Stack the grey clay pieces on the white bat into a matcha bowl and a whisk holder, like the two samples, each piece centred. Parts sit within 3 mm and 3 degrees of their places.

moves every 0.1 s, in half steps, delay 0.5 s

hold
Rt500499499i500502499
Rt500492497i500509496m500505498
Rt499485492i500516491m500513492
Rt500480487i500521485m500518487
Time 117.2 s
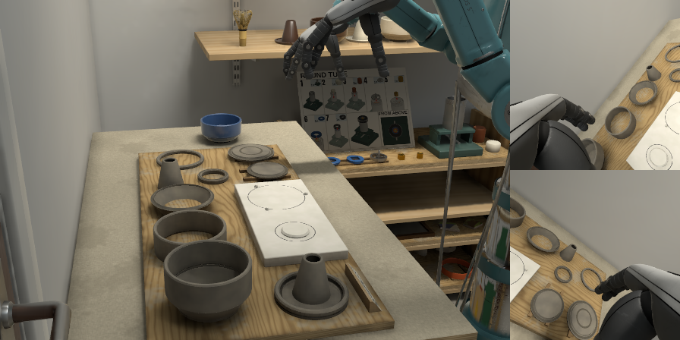C522 R531572575500600500400500501096t515488623i521606624m504606625e617555597 L534547481500600500600500499096t515512623i521394624m504394625e597555459

Rt499484487i500514488m500518486
Rt500490491i500510490
Rt500496495i500506494m500506495
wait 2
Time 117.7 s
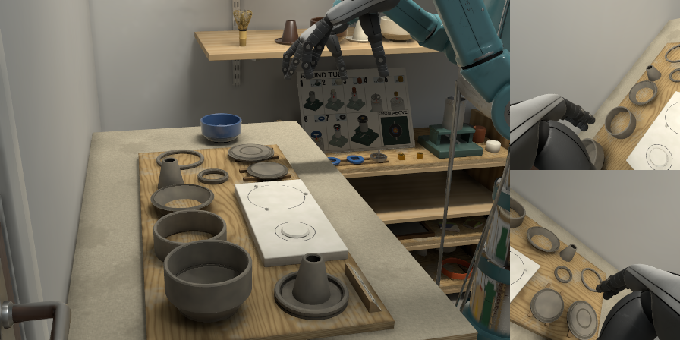C522 R531572575500600500400500501096t515480620i521612622m504612623e617555597 L534547481500600500600500499096t515512623i521394624m504394625e597555459

L498500493
L496500482e496500479
L496500476e493500469
L496500476e493498469
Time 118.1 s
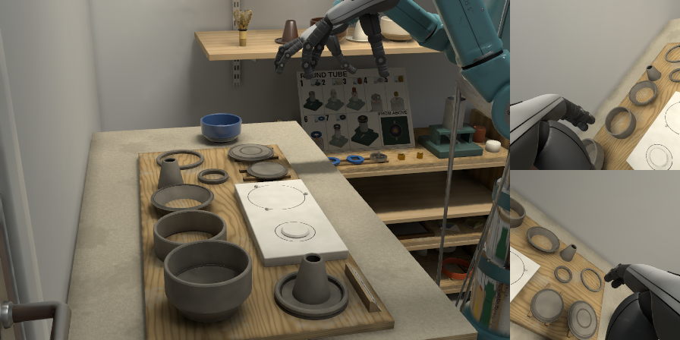C522 R531572575500600500400500501096t515464607i521628608m504629609e617555597 L534547481500600500600500499096t515512623i521394624m504394625e597555459

L495500484e494498478
hold
L500500497
hold
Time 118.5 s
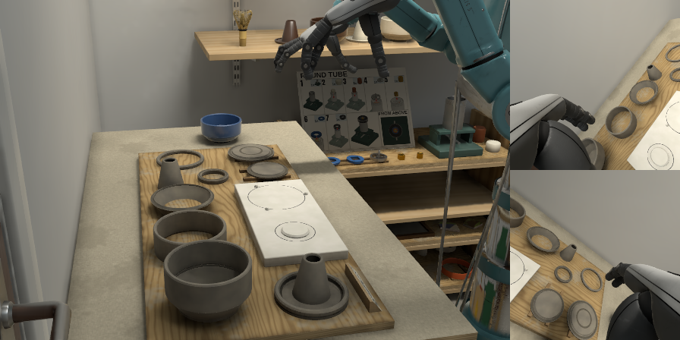C522 R531572575500600500400500501096t515464606i521630607m504630608e617555597 L534547479500600500600500499096t515512623i521394624m504394625e596555457

hold
B500500505
B499499517
B498498533
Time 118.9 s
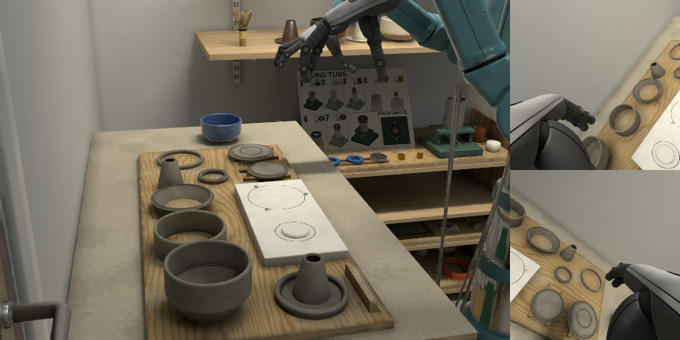C522 R531572575500600500400500501096t515464606i521630607m504630608e617555597 L533547476500600500600500499096t515512623i521394624m504394625e595554452

B497498547
B496498559
L500500500 B495497566
B495496569
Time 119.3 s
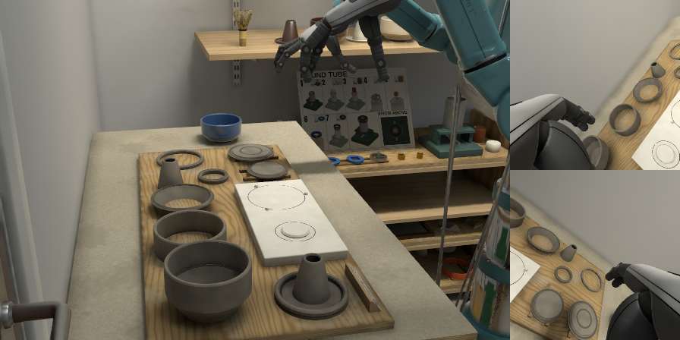C522 R531572575500600500400500501096t515464606i521630607m504630608e616555597 L533547475500600500600500499096t515512623i521394624m504394625e596554452

B496497567
B496497561
B497498551
B498498537
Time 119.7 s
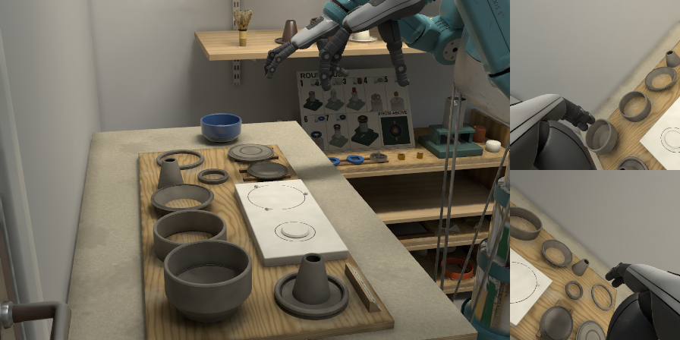C522 R525572562500600500401500487096t515464606i521630607m504630608e606555595 L540547463500600500599500513096t515512623i521394624m504394625e605554449

B499499522
hold
hold
hold
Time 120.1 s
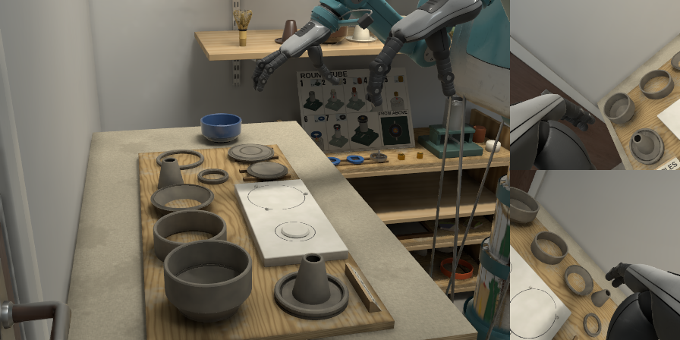C522 R519572541500600500405500467096t515464606i521630607m504630608e592555590 L554547447500600500595500532096t515512623i521394624m504394625e621554446

hold
hold
R482500494
R466500489
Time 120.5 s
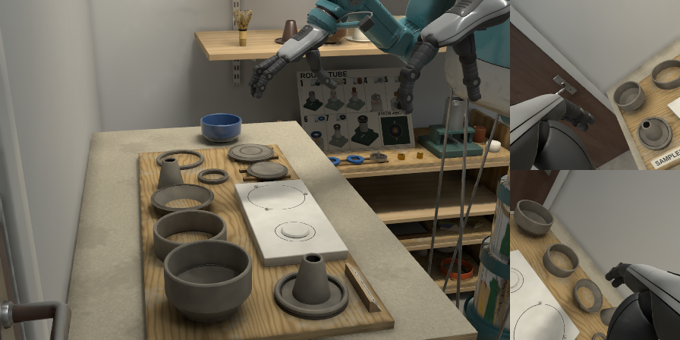C522 R518572532500600500408500460096t515464606i521630607m504630608e587555587 L560547442500600500592500540096t515512623i521394624m504394625e627554446

R458500485
R464500487
R478498493
hold
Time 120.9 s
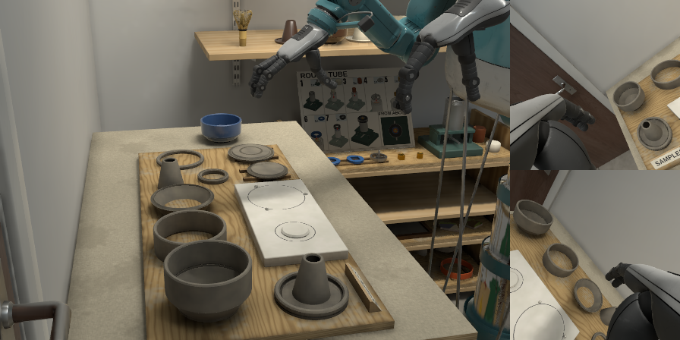C522 R517572533500600500408500460096t515464606i521630607m504630608e587555587 L560547442500600500592500539096t515512623i521394624m504394625e626554446

hold
hold
hold
L500504500
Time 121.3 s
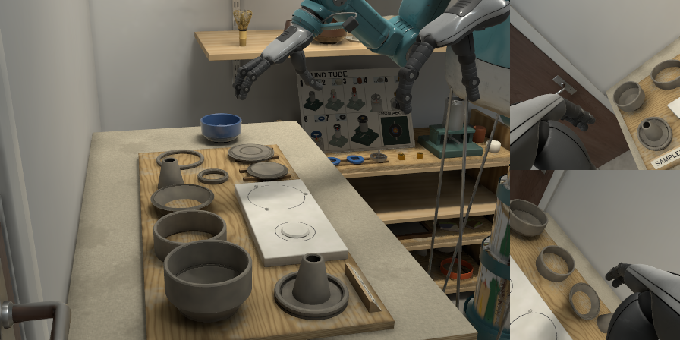C522 R510572530500600500408500460096t515464606i521630607m504630608e581554584 L559547442500600500592500540096t515512623i521394624m504394625e626554446

Re496508499 L500510500e500510503
Re491514498 L500514500e498516503
Re490518497 L500516500e495520503
Re488518496 L500520500e496522505
R500498500e485522496 L500524500e498526509
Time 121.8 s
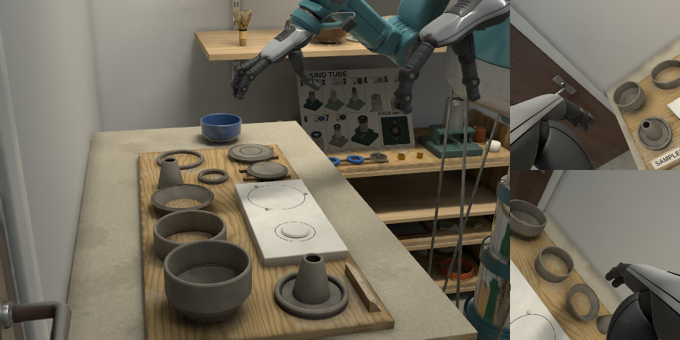C522 R509572530500600500408500460096t515464606i521630607m504630608e580554583 L560547442500600500592500540096t515512623i521394624m504394625e626554446

Re482524494 L500528500e496530512
Re479528494 L500532500e496534515
Re478530493 L500536500e495538516
Re475532490 L500538500e494540518
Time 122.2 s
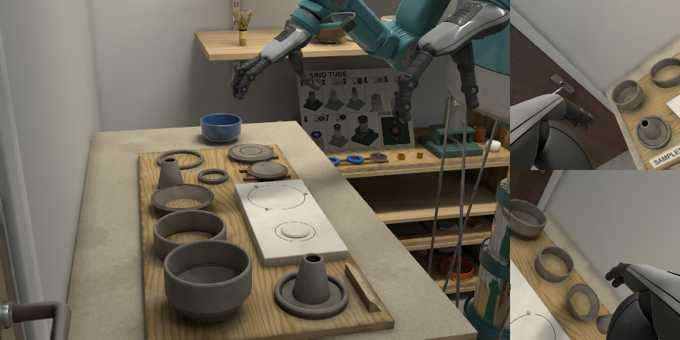C522 R509572530500600500408500461096t515464606i521630607m504630608e579557583 L560550442500600500592500540096t515512623i521394624m504394625e626557447

R500498500e473532489 L500540500e495542516
Re470532489 L500542500e495542516
Re469532488 L500542500e495544516
Re467532487 L500544500e495544516
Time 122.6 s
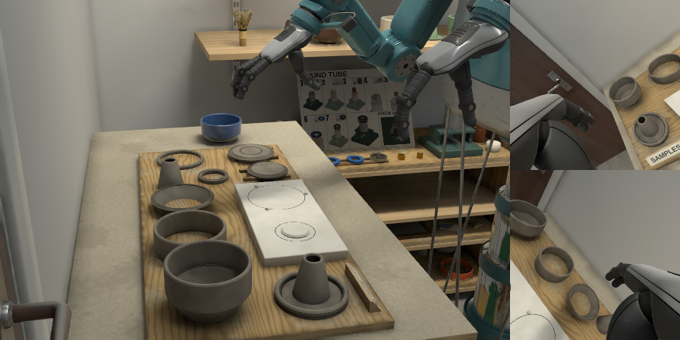C522 R509572530500600500408500460096t515464606i521630607m504630608e576562582 L560557442500600500592500540096t515512623i521394624m504394625e626564449

Re465532486 L500544500e495544516
Re465530486 L498544499e495544516
Re465528483 L500544500e495544516
Re461526488 L500544500e495544513
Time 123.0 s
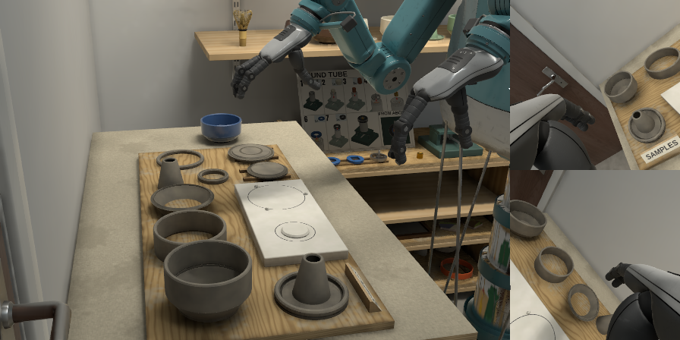C522 R509571530500600500408500460096t515464606i521630607m504630608e570569580 L560565442500600500592500540096t515512623i521394624m504394625e625573453

Re448510521 L498546499501500498500e494544508
R498500499e438492550 L497548500e493544502
Re440484554 L497546500501500496500e494542498
Re450486545 L498544499e494538498
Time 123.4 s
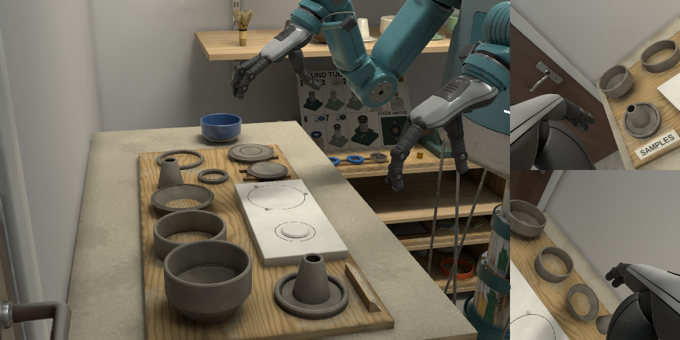C522 R509571530500600500408500461096t515464606i521630607m504630608e563576577 L559575442500600500592500539096t515512623i521394624m504394625e624582456

R500500500e459486534 L497540498e497534498
Re466490527 L498536499501500498500e498532499
Re474490520 L498532499e498526499
R500502500e479492514 L498528499501500498500e498522499
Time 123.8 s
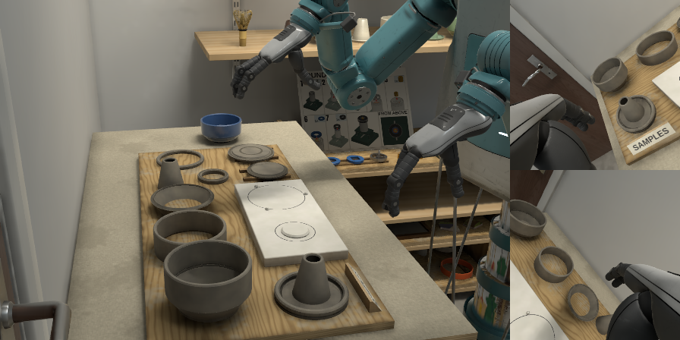C522 R509572530499600500408500461096t515464606i521630607m504630608e553578581 L559585442501600501592499539096t515512623i521394624m504394625e623592458

Re484494510 L498522499e500518500
L498516499501500498500e497512500
L499510502e499508502
Re496498505 L499506502
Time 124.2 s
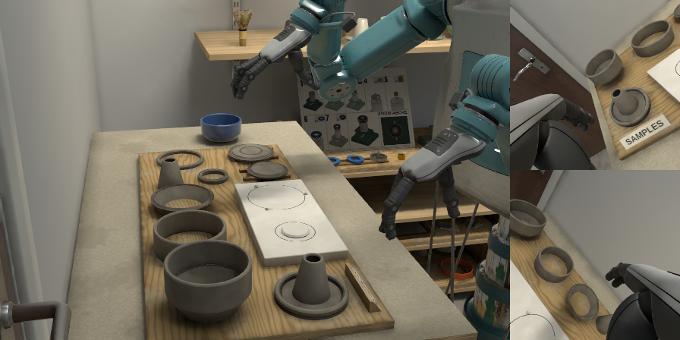C522 R509571530500600500408500461096t515464606i521630607m504630608e543575588 L559593442503600501592497540096t515512623i521394624m504394625e623600458

hold
hold
R488512509500504500500t500502502i500498502m500498502e507494523
R474526520500506500500t500507507i500492507m500492507e514484547
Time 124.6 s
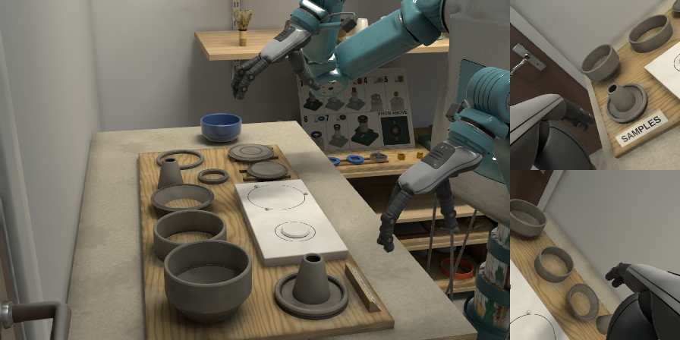C522 R509572530500600500408500460096t515464606i521630607m504630608e539574591 L559597442504600502592495540096t515512623i521394624m504394625e622603458

R463538532500508500500t500512510i500488510m500488510e521476564
R455546538500508500500t500511508i500488509m500488509e526480564
R447552545500508500500t500508505i500487508m500488508
R439558549500508500500t500505503i500487508m500488508
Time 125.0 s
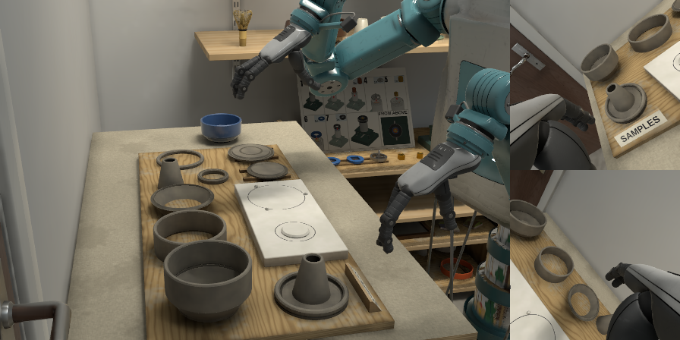C522 R509572530500600500408500461096t515464606i521630607m504630608e539574591 L558597442504600502592495540096t515512623i521394624m504394625e622604458

R438560550500508500500t500504502i500489506m500488505
R438562550499508502500t500503502i500488504m500487503e531516519
R437562552499510502500t500505503i500490502m500490501
R438564550500510500500t500508504
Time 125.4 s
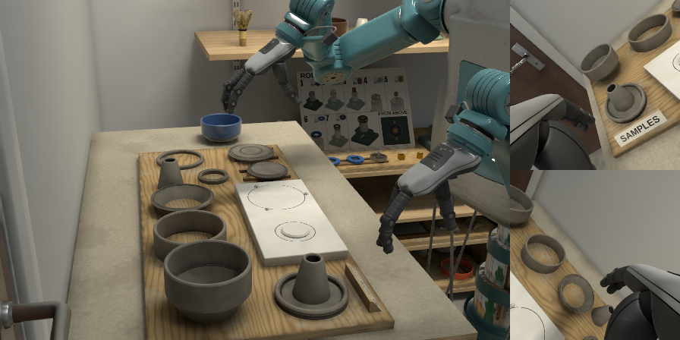C522 R501580537500600500406500466096t515475616i521617618m504617619e543570603 L558598442504600502592495540096t515512623i521394624m504394625e622604458

R442564548502508501500t500510504m500497500
R448568541502508501500t500512503
R466570527499508502500t501507502i500494501m500497500
R485568513499508502500i500499500m500500499
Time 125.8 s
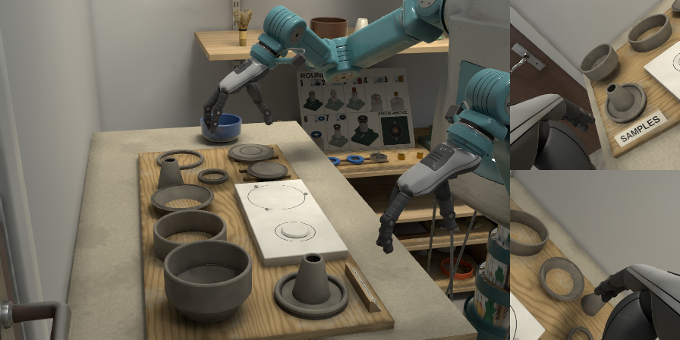C522 R487593547500600500404500472096t515481620i521601625m504602625e549571609 L558597442504600502592495539096t515512623i521394624m504394625e622604458

R495556503500508500500t500508502i500496501m500498500
R500540500502508501500t500502500i500503499m500501500
R501522498
R500508500500502500500
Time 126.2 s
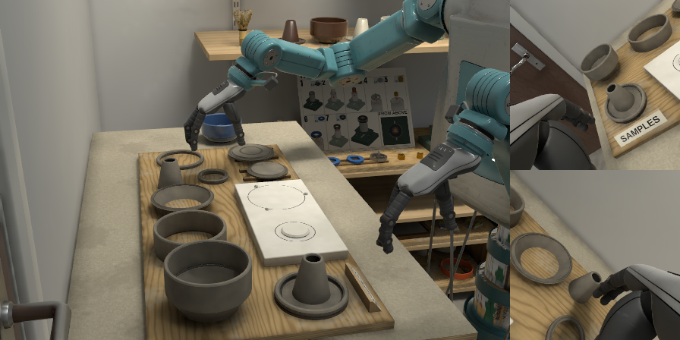C522 R475607557501600500402501478089t515493624i521597625m504597625e552574610 L558597442504600502592495540096t515512623i521394624m504394625e622604458

hold
hold
R501510498
R501518498
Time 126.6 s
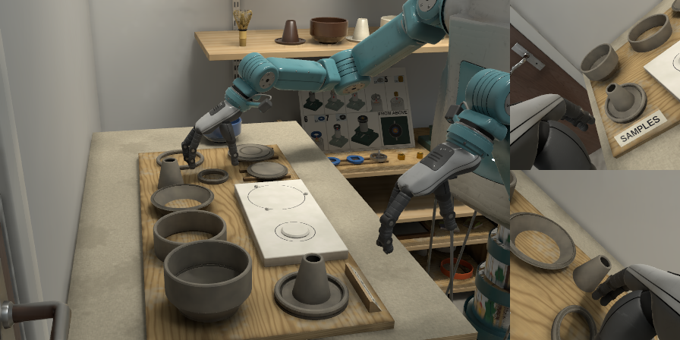C522 R474618558500600500401500483082t515498625i521595626m504596625e555578608 L558598442504600502592495540096t515512623i521394624m504394625e622604458

R500526500
R500526500
R500522500
R500516500
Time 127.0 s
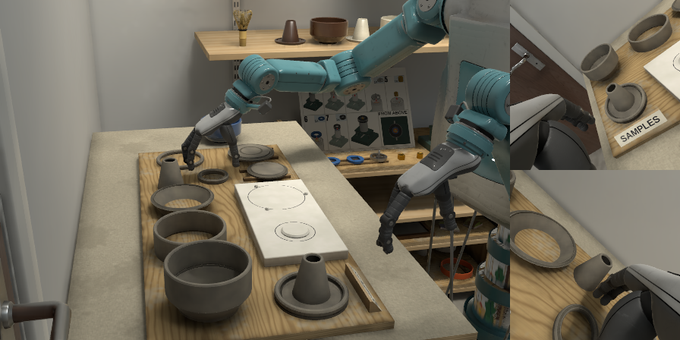C522 R474618558500600500401500484086t515496625i521597625m504597625e555578608 L558598442504600502592495540096t515512623i521394624m504394625e622604458

hold
hold
Rm500501500
Rt500502499i500496500m500497500
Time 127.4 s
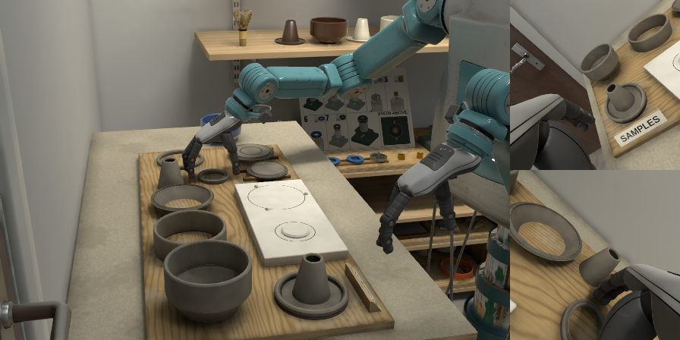C522 R474623558501600500401501484086t515496625i521597625m504597625e556580607 L558598442504600502592495540096t515512623i521394624m504394625e622604458

Rt500507499i500490500m500491500
Rt500511500i500487500m500488500
Rt500507500i500494500m500489500
Rt500506500i500496500m500495500
Rt500502500m500501500
Rt500506500i500495500m500500501
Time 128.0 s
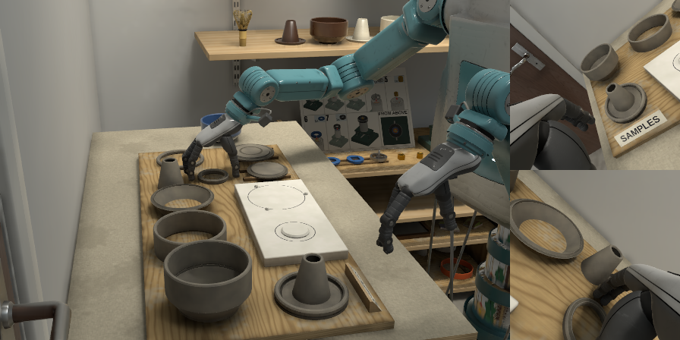C522 R474624558500600500401500484084t515497625i521596625m504597625e556580607 L558598442504600502592495540096t515512623i521394624m504394625e622604458

Rt500509500i500493500m500498500
hold
Rt500509500i500492500m500496500
hold
Rt501509500m500497500
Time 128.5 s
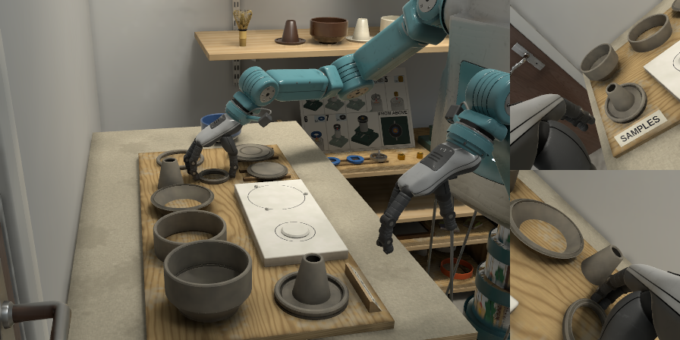C522 R474624558500600500401500484066t515505624i521586625m504587625e556580607 L558598442504600502592495540096t515512623i521394624m504394625e622604458

hold
hold
R500492500
R501478498
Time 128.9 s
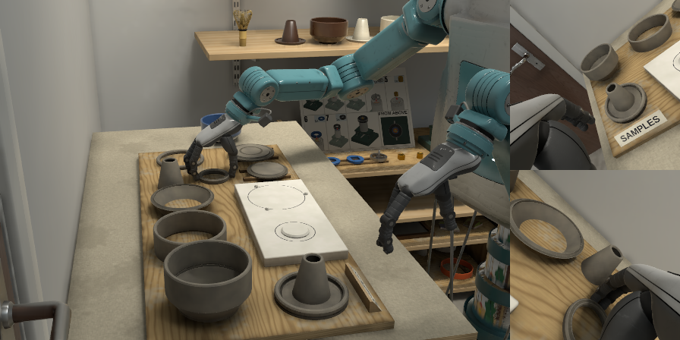C522 R474624558500600500401500484065t515506624i521585625m504587625e556580607 L558598442504600502592495540096t515512623i521394624m504394625e622604458

R505460491
R513454477
R527458453500498500500
R541470431500494500500
R551476415500492500500
R554480408500492500500
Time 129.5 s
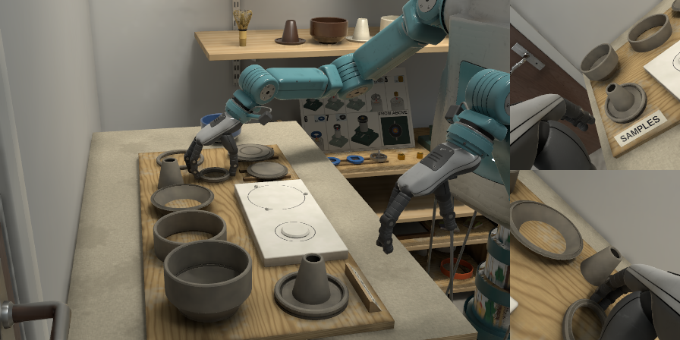C522 R475623558500600500401500484065t515506624i521585625m504586625e556580607 L558598442504600502592495540096t515512623i521394624m504394625e622604458

R557484405500492500500
R557488405500492500500
R558492406498492499500
R558496406498492499500
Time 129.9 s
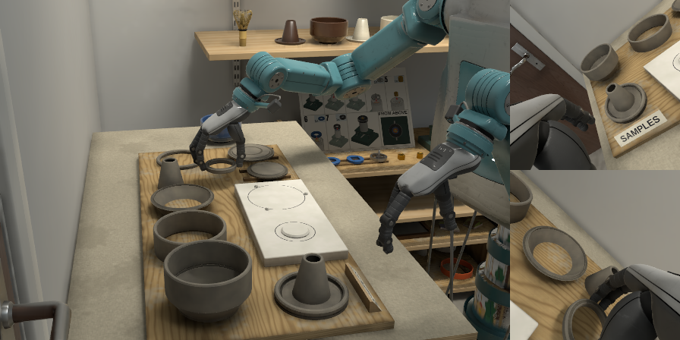C522 R480614549500600500402500482065t515506624i521585625m504586625e554580605 L558598442504600502592495540096t515512623i521394624m504394625e622604458

R557500405500492500500
R558502403500492500500
R557506405500492500500e498516428
R556512409500492500500e503512431
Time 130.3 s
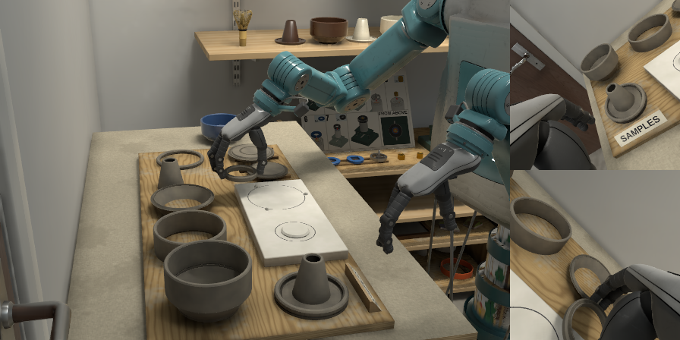C522 R492611529500600500403500476065t515506624i521585625m504586625e552586594 L558598442504600502592495540096t515512623i521394624m504394625e622604458

R549514421498492499500e508510438
R542514434498492499500e509510449
R528518451500492500500e509508466
R517522468500494500500e508506483 L500500500
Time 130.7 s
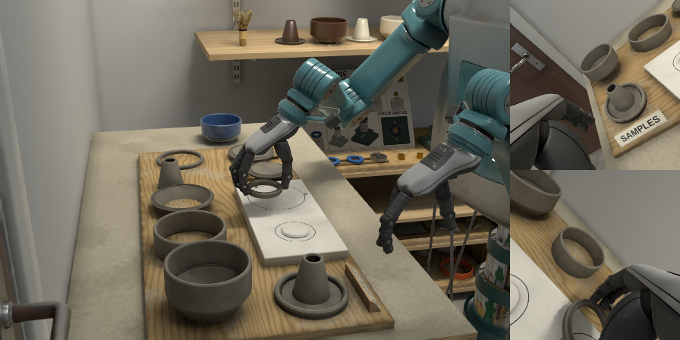C522 R504611508500600500404500471065t515506624i521585625m504586625e551591579 L558598442504600502592495540096t515512623i521394624m504394625e622604458

R508516486498496499500
Rt502510500i499493500
hold
hold
